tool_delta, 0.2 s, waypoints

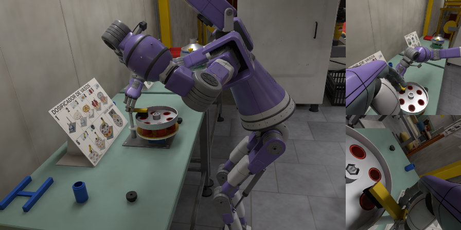R -242 546 1238, -39 92 6, -18 -1 -98, 17, tips 15 27 124, 25 60 126, 6 60 125, -11 43 55. L -121 291 999, 49 82 31, 53 0 -85, 55, tips 15 -12 124, 23 -82 126, 6 -82 125, -10 -41 66. Base. Camera 713, -3 43 90, 100 8 0

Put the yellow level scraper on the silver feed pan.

R503499506499500497485t501514496i498492498m500495498r500500500 L500500500500500500501t500500500m500500500r500500500 B500500500
